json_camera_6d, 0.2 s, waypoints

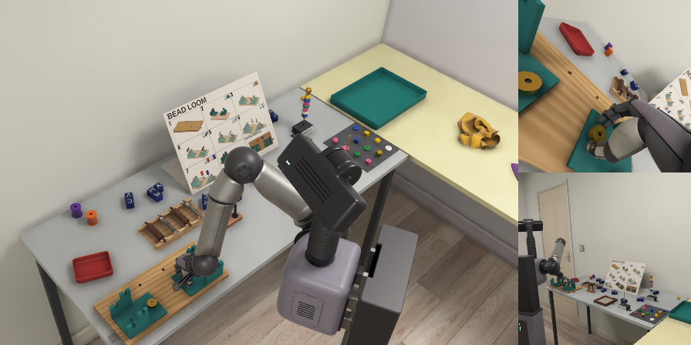R -215 308 1658, -7 73 68, -53 -61 59, 32, tips 13 17 104, 20 62 106, 6 61 105, -8 35 49. Base. Camera 2210, 7 -73 -68
{"arm": {"position": [-0.215, 0.308, 1.658], "rotation": [-0.846, 0.319, -0.427, -0.528, -0.609, 0.592], "gripper": 0.032, "thumb": [0.013, 0.017, 0.104], "index": [0.020, 0.062, 0.106], "middle": [0.006, 0.061, 0.105], "ring": [-0.008, 0.035, 0.049]}, "base": [0.000, 0.000, 0.000]}

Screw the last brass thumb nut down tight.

{"arm": {"position": [-0.213, 0.309, 1.657], "rotation": [-0.366, 0.620, -0.694, -0.928, -0.294, 0.227], "gripper": 0.032, "thumb": [0.013, 0.017, 0.104], "index": [0.020, 0.062, 0.106], "middle": [0.005, 0.062, 0.105], "ring": [-0.008, 0.034, 0.054]}, "base": [0.000, 0.000, 0.000]}
